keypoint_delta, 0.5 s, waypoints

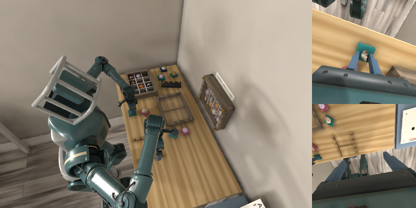R -2 859 422, 0 100 0, 28 0 -96, 110. L -171 1150 848, 0 100 0, -36 0 93, 28. Base. Camera 1180, 0 78 62, 100 0 0

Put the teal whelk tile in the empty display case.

R500500500 L500500500506500481492500518 B500500500
